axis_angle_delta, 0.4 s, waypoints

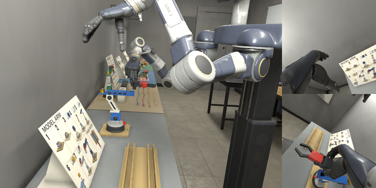R 433 -305 1117, -3 1 -100, 31 95 0, 32, tips 15 21 125, 24 68 126, 6 68 125, -10 43 56, -22 42 51. L 578 192 1345, 20 0 -98, -98 0 -20, 96, tips 15 12 123, 21 -106 124, 4 -106 125, -13 -107 122, -28 -104 102. Base. Camera 537 949 1378, -11 -96 -25, -99 10 5

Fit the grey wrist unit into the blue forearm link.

right position: 1.0 -2.8 -0.9; rotation: 0.02 0.02 1.00 10.4; gripper: 1.8; thumb: 0.2 2.4 -0.6; index: -0.2 -1.3 -0.4; middle: 0.0 -1.0 -0.4; ring: 0.0 0.0 0.0; little: 0.0 0.0 0.0
left position: 0.0 0.0 0.0
base: 0.1 0.1 0.0
